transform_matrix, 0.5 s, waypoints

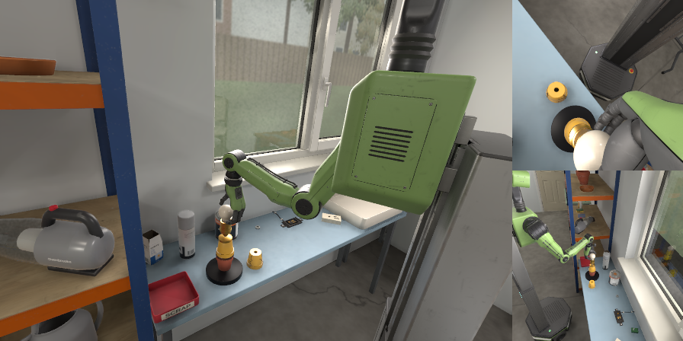R 526 -169 299, 59 -9 -80, -78 18 -60, 63, tips 15 8 125, 21 86 125, 4 85 126, -13 86 122. Base. Camera 55 555 812, 42 -83 -36, -88 -47 7
matrix: -0.195 -0.780 0.595 0.526 -0.980 0.178 -0.088 -0.169 -0.037 -0.600 -0.799 0.299; gripper: 0.063; thumb: 0.015 0.008 0.125; index: 0.021 0.086 0.125; middle: 0.004 0.085 0.126; ring: -0.013 0.086 0.122
base: 0.000 0.000 0.000

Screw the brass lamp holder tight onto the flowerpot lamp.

matrix: -0.203 -0.779 0.594 0.527 -0.979 0.183 -0.094 -0.169 -0.035 -0.600 -0.799 0.300; gripper: 0.054; thumb: 0.015 0.012 0.125; index: 0.021 0.081 0.125; middle: 0.004 0.080 0.126; ring: -0.013 0.081 0.122
